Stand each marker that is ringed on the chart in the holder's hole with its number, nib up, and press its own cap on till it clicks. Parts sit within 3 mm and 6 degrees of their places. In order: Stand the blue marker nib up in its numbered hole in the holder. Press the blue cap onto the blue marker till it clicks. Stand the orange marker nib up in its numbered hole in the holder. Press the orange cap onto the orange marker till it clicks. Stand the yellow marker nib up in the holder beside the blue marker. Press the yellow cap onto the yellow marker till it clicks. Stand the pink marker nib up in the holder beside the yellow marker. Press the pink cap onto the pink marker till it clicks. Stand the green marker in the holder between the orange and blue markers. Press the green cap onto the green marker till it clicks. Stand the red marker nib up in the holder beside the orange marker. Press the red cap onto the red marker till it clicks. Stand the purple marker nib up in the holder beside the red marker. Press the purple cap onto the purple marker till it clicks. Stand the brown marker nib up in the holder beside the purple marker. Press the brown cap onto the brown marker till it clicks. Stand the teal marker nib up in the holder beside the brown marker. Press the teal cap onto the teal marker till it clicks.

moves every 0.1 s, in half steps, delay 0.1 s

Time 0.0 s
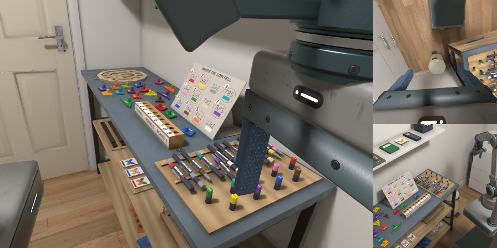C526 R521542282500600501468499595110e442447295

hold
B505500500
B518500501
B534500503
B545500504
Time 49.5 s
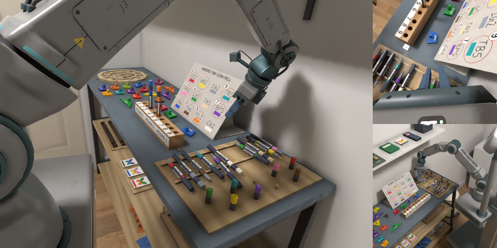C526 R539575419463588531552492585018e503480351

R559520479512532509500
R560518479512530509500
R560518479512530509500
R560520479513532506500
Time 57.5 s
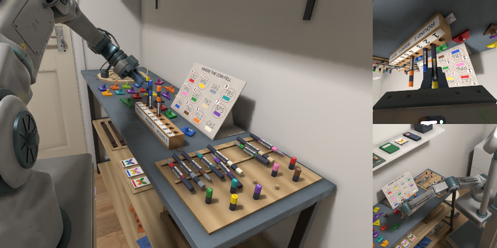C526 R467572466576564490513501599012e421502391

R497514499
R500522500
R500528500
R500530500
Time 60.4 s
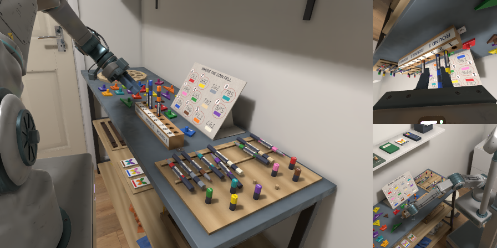C526 R460574452571570495507501600026e417486380

R524508392501486521500
R535508394499486522500
R541508399498486520500
R551508404498486520500
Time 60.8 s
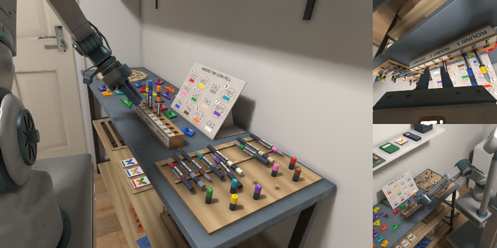C526 R467575430560580503495500600026e423467365

R556508406497486520500
R562508410497488520500
R567506413497488520500
R571506418497486520500
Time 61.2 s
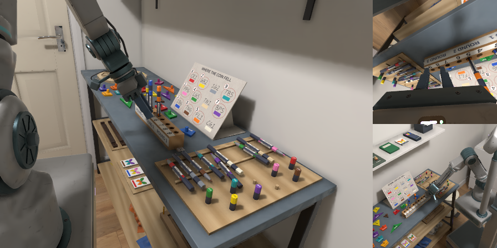C526 R480577410547588507485500599026e435457353

R574506421497486520500
R575506423496486518500
R575506423496486518500
R574506421494486519500
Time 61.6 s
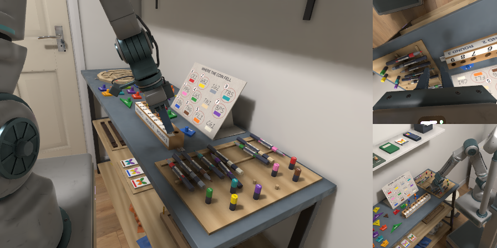C526 R496578394533594509474499597026e451452343

R575506418494486519500e568492457
R573504419493486517500e556496461
R570504420493486517500e557500463
R570504416493484517500e561502462
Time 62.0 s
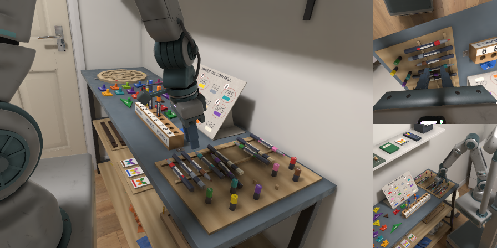C526 R511579377519598508465499594026e464450334

R569506412491484518500e563506461
R564508410491484518500e559510462
R559512407491486518500
R548520420493488515500
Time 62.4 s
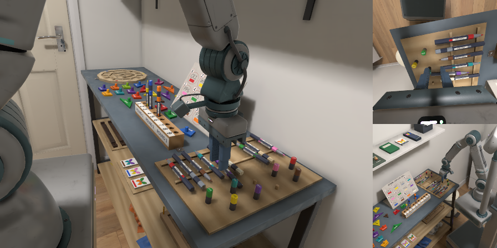C526 R525581358505600504454498589026e477452326

R534532439493490511500
R520532466496494506500
R509526484
R503516497
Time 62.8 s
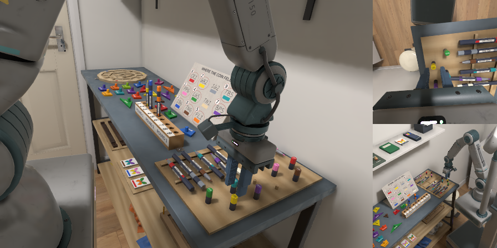C526 R530587349499600502450498587026e486456325

hold
R500502500
hold
hold
hold
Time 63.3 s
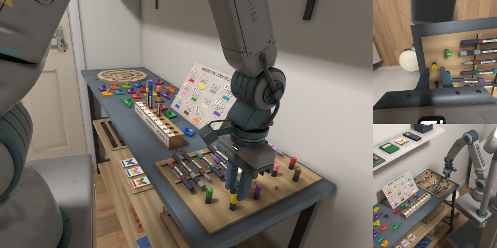C526 R531588349499600502450498587026e487457325

R500512500
R501526497
R502530499
R500524500
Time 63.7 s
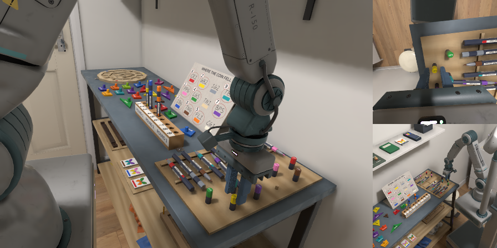C526 R531593349499600501450498587026e490459327

R500516500
R500510500
R500504500
hold
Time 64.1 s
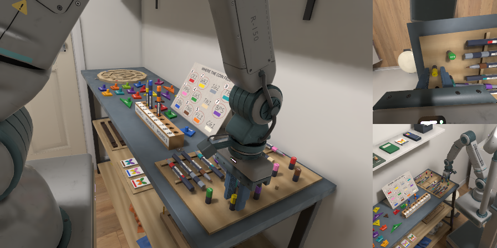C526 R531595349499600501450498587026e492460328

R500500500499500498474
hold
hold
hold
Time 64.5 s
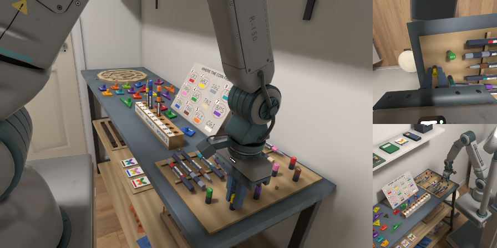C526 R531595349500600501450499587013e491460328

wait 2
R497476499
R495454504
R480444534
R464450568
